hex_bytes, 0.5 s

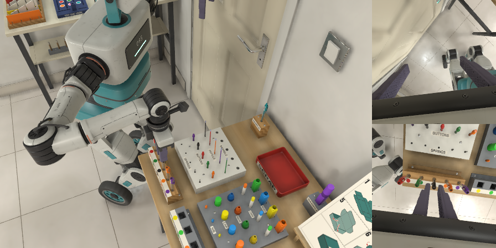R -81 875 564, 0 100 0, 38 0 -93, 19. L 87 703 1181, 0 100 0, -32 0 -95, 128. Base. Camera 988, 0 78 62, 100 0 0

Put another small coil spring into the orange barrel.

B0394B7A2800800800D97800800800800800800000800800800
